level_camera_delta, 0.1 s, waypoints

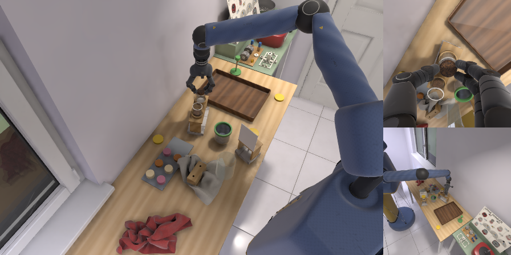R 42 1092 1098, 0 100 -1, 99 0 12, 33, tips 0 -28 176, 15 27 178, -15 28 178. Base. Camera 1294, 0 79 61, 100 0 0

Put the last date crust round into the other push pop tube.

R500499500500499500486t500504499i500497499m500497500 B500501500
